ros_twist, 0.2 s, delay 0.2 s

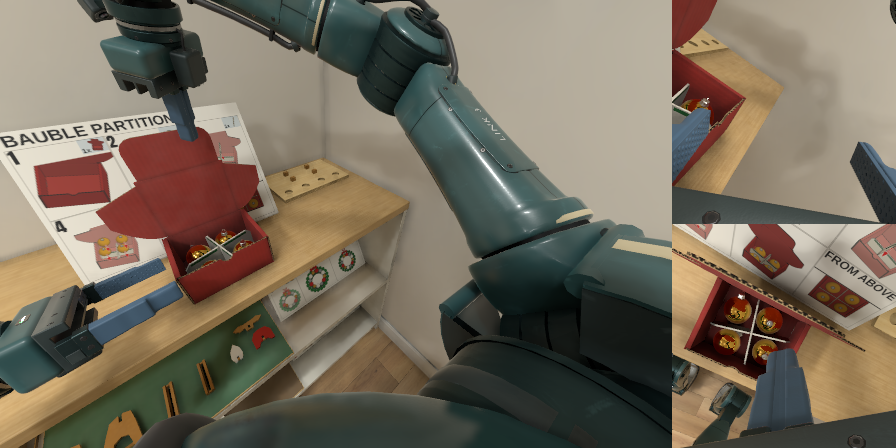R 541 -53 1095, 24 4 -97, 72 -67 15, 0. L 381 47 964, 24 -97 -7, -90 -25 35, 110. Base. Camera 100 -47 1208, 65 -43 -63, -55 -84 0

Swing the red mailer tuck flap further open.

right_twist: {linear: {x: 0.055, y: 0.007, z: 0.038}, angular: {x: -0.06, y: -0.01, z: 0.20}}
right_gripper: {position: 0.000}
left_twist: {linear: {x: 0.000, y: 0.000, z: 0.000}, angular: {x: 0.00, y: 0.00, z: 0.00}}
left_gripper: {position: 0.110}
cmd_vel: {linear: {x: 0.000, y: 0.000}, angular: {z: 0.00}}
